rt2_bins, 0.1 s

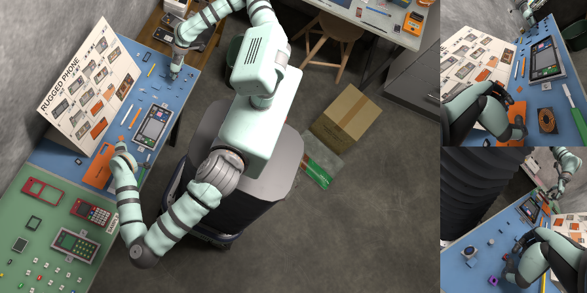R 358 -234 818, 0 -7 -100, -1 100 -7, 6, tips 15 26 90, 15 52 92, 6 36 62. L 374 195 863, -1 0 -100, -65 76 0, 14, tips 14 -21 91, 14 -58 92, 5 -36 62. Base. Camera 80 625 2297, -1 -40 -92, -91 -38 17

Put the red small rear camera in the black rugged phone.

0 128 128 126 128 128 128 239 128 128 128 128 128 128 128 128 128 128 128 128 128 128 128 212 128 128 128 128 128 128 128 128 128 128 128 128
